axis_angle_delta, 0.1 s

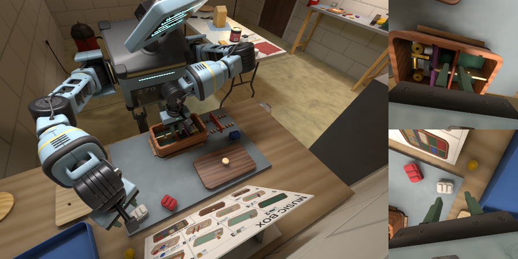R 665 -278 119, -2 0 -100, 56 -83 -1, 54. L 413 -12 87, 0 0 -100, -1 -100 0, 22. Base. Camera 880 -180 681, -57 31 -76, 45 89 3

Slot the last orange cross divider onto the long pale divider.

right position: 0.0 0.0 0.0
left position: 0.1 1.8 2.7; rotation: 0.99 0.12 0.07 0.1
base: 0.0 0.0 0.0
